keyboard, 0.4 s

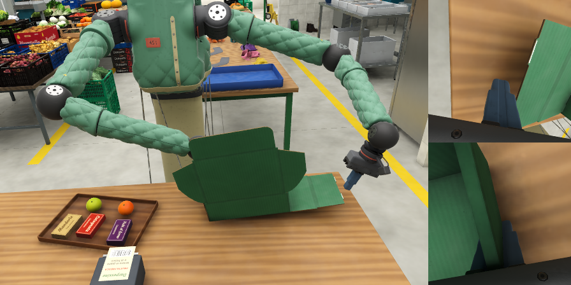R -55 759 939, 15 96 -24, -98 17 8, 9. L 419 696 913, -39 92 2, -92 -39 6, 0. Base. Camera 778, -3 48 88, 100 6 0

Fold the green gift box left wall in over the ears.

R> d1 i1 j2 x9 L> a49 f10 w3 i1 j5 z15
